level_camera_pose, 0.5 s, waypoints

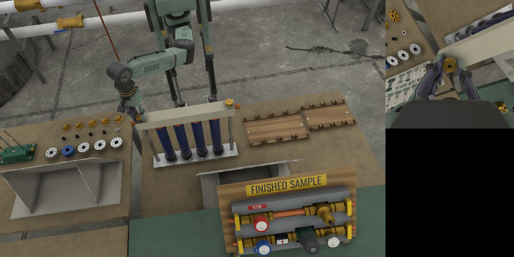R -356 951 808, 1 100 1, 94 0 -33, 29. Base. Camera 2007, -11 79 60, 99 13 0
R411738452501600501594500467029 B500500500

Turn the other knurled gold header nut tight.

R411738451500600499600500507040
